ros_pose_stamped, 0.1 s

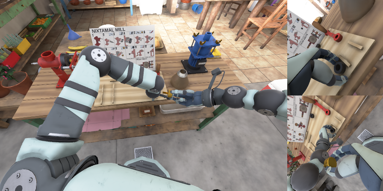R 418 -37 230, 1 100 1, 26 1 -97, 24, tips 13 23 104, 20 60 105, 6 60 105, -8 36 47. L 536 51 24, 0 1 -100, -98 -18 0, 44, tips 12 -11 105, 20 -68 105, 5 -67 106, -9 -34 55. Base. Camera 125 15 607, 56 13 -82, 23 -97 0
right_pose: {position: {x: 0.4179, y: -0.0368, z: 0.2299}, orientation: {x: -0.697, y: -0.089, z: -0.094, w: 0.706}}
right_gripper: {position: 0.0240}
right_thumb: {thumb_x: 0.0131, thumb_y: 0.0234, thumb_z: 0.1044}
right_index: {index_x: 0.0199, index_y: 0.0598, index_z: 0.1054}
right_middle: {middle_x: 0.0055, middle_y: 0.0602, middle_z: 0.1051}
right_ring: {ring_x: -0.0082, ring_y: 0.0359, ring_z: 0.0468}
left_pose: {position: {x: 0.5360, y: 0.0507, z: 0.0244}, orientation: {x: -0.769, y: 0.640, z: 0.002, w: 0.003}}
left_gripper: {position: 0.0439}
left_thumb: {thumb_x: 0.0124, thumb_y: -0.0110, thumb_z: 0.1048}
left_index: {index_x: 0.0202, index_y: -0.0677, index_z: 0.1054}
left_middle: {middle_x: 0.0049, middle_y: -0.0673, middle_z: 0.1055}
left_ring: {ring_x: -0.0087, ring_y: -0.0335, ring_z: 0.0554}
base: {forward: 0.0000, left: 0.0000, turn_left: 0.000}

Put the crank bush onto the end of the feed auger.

right_pose: {position: {x: 0.4180, y: -0.0368, z: 0.2297}, orientation: {x: -0.697, y: -0.089, z: -0.094, w: 0.706}}
right_gripper: {position: 0.0095}
right_thumb: {thumb_x: 0.0143, thumb_y: 0.0394, thumb_z: 0.0995}
right_index: {index_x: 0.0188, index_y: 0.0511, index_z: 0.1035}
right_middle: {middle_x: 0.0053, middle_y: 0.0517, middle_z: 0.1023}
right_ring: {ring_x: -0.0082, ring_y: 0.0360, ring_z: 0.0468}
left_pose: {position: {x: 0.5364, y: 0.0509, z: 0.0245}, orientation: {x: -0.769, y: 0.640, z: 0.002, w: 0.003}}
left_gripper: {position: 0.0390}
left_thumb: {thumb_x: 0.0124, thumb_y: -0.0139, thumb_z: 0.1048}
left_index: {index_x: 0.0202, index_y: -0.0637, index_z: 0.1054}
left_middle: {middle_x: 0.0049, middle_y: -0.0633, middle_z: 0.1055}
left_ring: {ring_x: -0.0087, ring_y: -0.0335, ring_z: 0.0555}
